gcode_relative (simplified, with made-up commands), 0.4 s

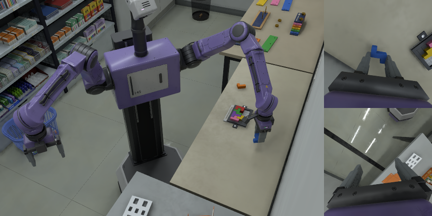R 472 -497 295, 0 0 -100, 0 100 0, 94. L 513 398 60, 1 0 -100, -97 26 0, 42. Base. Camera 1346 -319 1233, -70 21 -69, 34 94 -6

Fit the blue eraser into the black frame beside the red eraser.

T2 G91 G1 X-72.0 Y19.3 Z8.4 A0.0 B0.1 C-12.3 S36.8
